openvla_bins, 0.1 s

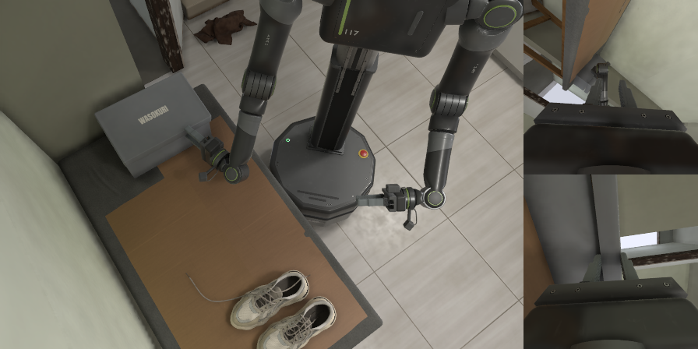R -237 -135 1407, -75 -62 22, 6 -40 -91, 34. L 301 80 1305, -99 5 9, -8 20 -98, 30. Camera 1381, 2 -38 -92

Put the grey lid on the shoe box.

126 129 128 128 128 128 67 128 128 128 128 128 128 70
